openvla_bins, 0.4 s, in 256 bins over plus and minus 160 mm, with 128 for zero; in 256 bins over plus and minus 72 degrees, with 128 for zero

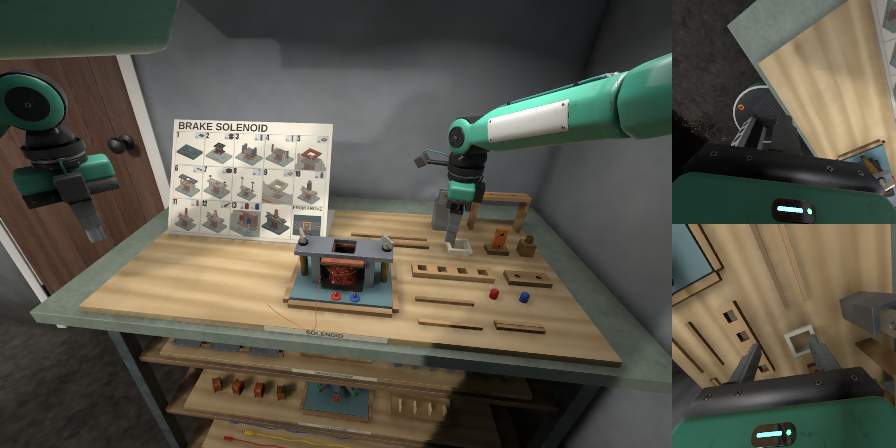R 262 9 694, -1 86 51, 35 -47 81, 70. L -401 16 510, 0 86 51, 75 -34 56, 0. Base. Camera 448, 0 -86 -50

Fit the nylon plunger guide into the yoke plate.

157 139 157 127 113 119 162 128 128 128 128 128 128 0 128 128 128
